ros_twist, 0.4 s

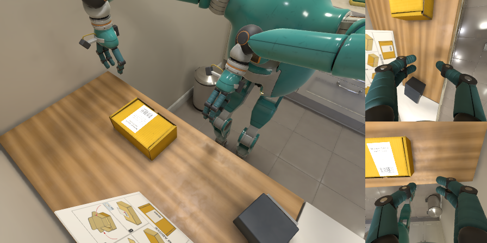R 540 -368 208, 3 -1 -100, -1 -100 1, 40, tips 0 -29 145, 12 28 147, -12 28 147. L 465 18 170, 46 -1 -89, -89 2 -46, 40, tips 0 29 145, 12 -28 147, -12 -28 146. Base. Camera 833 188 655, -47 -38 -80, -64 77 1

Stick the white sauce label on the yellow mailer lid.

finished: true
